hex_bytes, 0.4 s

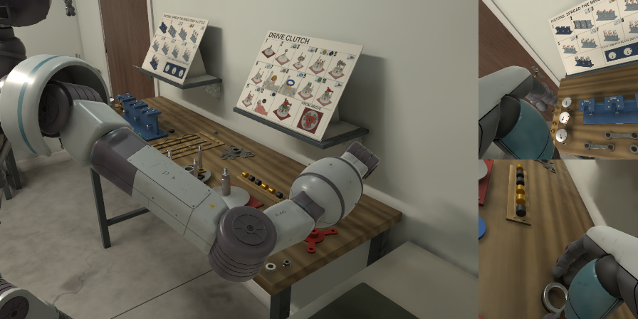R 277 682 1081, 1 100 0, -12 0 99, 57, tips 21 19 153, 34 96 155, 9 97 154. L -714 162 1701, 0 100 0, -40 0 -92, 119, tips 21 14 152, 30 -130 154, 6 -130 154. Base. Camera 702, 0 42 91, 100 0 0

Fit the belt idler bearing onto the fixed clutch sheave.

8067FA7F68078197FF95F7FB8467FF8007B77FF8007BC800800800800800800800000800800800800800800800800800800800800
